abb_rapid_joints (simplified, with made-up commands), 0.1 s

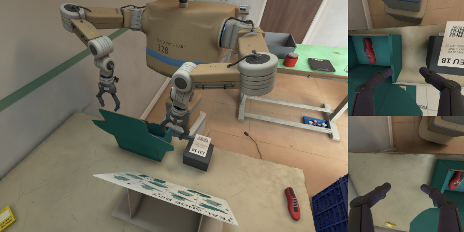R joints 105 27 -116 118 -73 -9 78, 380 -238 167, 20 -10 -97, -18 97 -14, 61, tips 0 -39 146, 0 38 147. L joints 94 26 -104 113 -68 -6 98, 357 144 150, 8 -16 -98, -21 96 -17, 54, tips 0 36 146, 0 -35 146. Torso joints 573. Base. Camera 745 413 735, -59 -40 -70, -53 85 -3
T_ROB_R: MoveAbsJ [105.3,26.8,-115.8,117.6,-72.7,-8.8,77.7], v10, fine, tool0;
T_ROB_R: g_MoveTo 61.1;
T_ROB_R: Set_thumb [0.0,-39.3,146.2];
T_ROB_R: Set_index [0.0,38.4,146.8];
T_ROB_L: MoveAbsJ [93.9,26.4,-103.6,113.1,-68.2,-6.2,98.3], v10, fine, tool0;
T_ROB_L: g_MoveTo 54.2;
T_ROB_L: Set_thumb [0.0,35.6,145.5];
T_ROB_L: Set_index [0.0,-35.1,146.4];
Set_torso [572.7];
Set_base [0.0,0.0,0.0];

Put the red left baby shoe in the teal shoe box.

T_ROB_R: MoveAbsJ [105.5,26.7,-115.7,117.7,-72.9,-8.5,77.8], v20, fine, tool0;
T_ROB_R: Set_index [0.0,38.8,146.9];
T_ROB_L: MoveAbsJ [96.3,37.5,-106.8,119.6,-68.1,-6.6,94.3], v500, fine, tool0;
T_ROB_L: Set_thumb [0.0,35.8,145.5];
T_ROB_L: Set_index [0.0,-35.3,146.4];
Set_torso [570.9];
